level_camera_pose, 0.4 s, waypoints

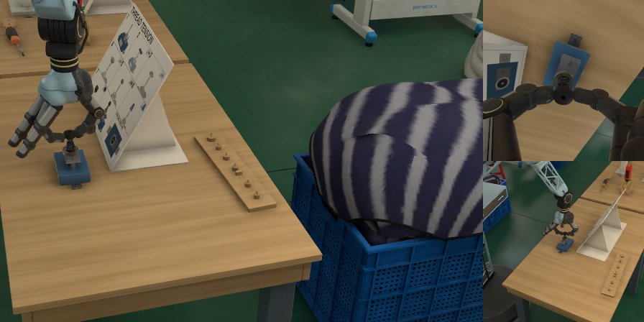R -344 858 1504, 0 100 0, -81 0 -59, 23, tips 0 -24 158, 30 125 157, 0 22 160, -30 120 161. Camera 952, 3 51 86, 100 -6 0
R414714626500600500419500441023t500500500i500500500m500500500r500500500

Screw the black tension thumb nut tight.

R414715626500600501413500450007t500503497i500493506m500492496r500497502
